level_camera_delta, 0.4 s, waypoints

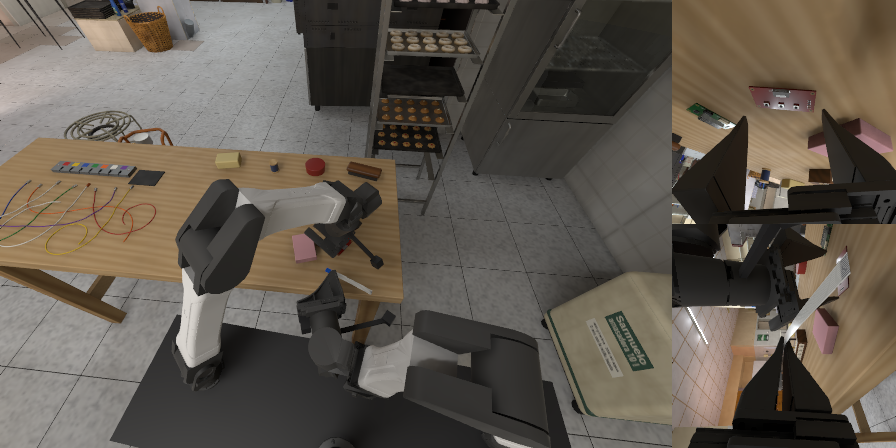R -4 549 265, -23 5 97, -5 100 -6, 1. L 12 618 403, -23 87 44, -63 21 -74, 75. Camera 648, 0 80 60, 100 0 0

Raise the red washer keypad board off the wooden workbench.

R500500500500500500499 L512504511491501507499
